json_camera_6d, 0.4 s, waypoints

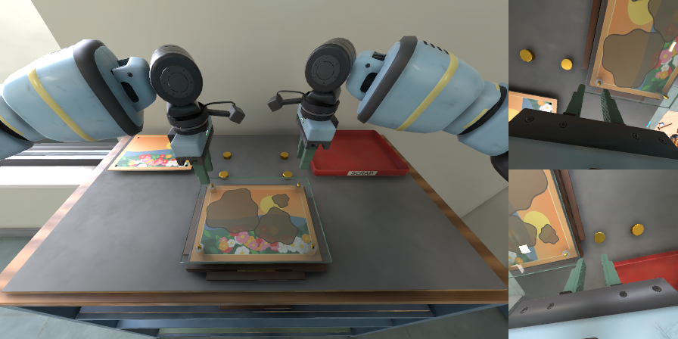R 120 -26 450, -3 71 70, -1 -70 71, 30. L -111 7 419, 3 72 70, -1 70 -72, 30. Base. Head 0 44. Camera 394, 0 -72 -70
{"right": {"position": [0.120, -0.026, 0.450], "rotation": [-0.999, -0.015, -0.032, -0.013, -0.702, 0.712], "gripper": 0.030}, "left": {"position": [-0.111, 0.007, 0.419], "rotation": [0.999, -0.017, -0.029, -0.009, 0.696, -0.718], "gripper": 0.030}, "base": [0.000, 0.000, 0.000], "head": [-0.001, 0.768]}

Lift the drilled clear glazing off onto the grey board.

{"right": {"position": [0.140, 0.039, 0.387], "rotation": [-0.998, -0.040, -0.056, -0.012, -0.698, 0.716], "gripper": 0.030}, "left": {"position": [-0.132, 0.051, 0.376], "rotation": [1.000, 0.011, 0.015, 0.003, 0.693, -0.720], "gripper": 0.030}, "base": [-0.001, 0.000, 0.000], "head": [-0.003, 0.768]}
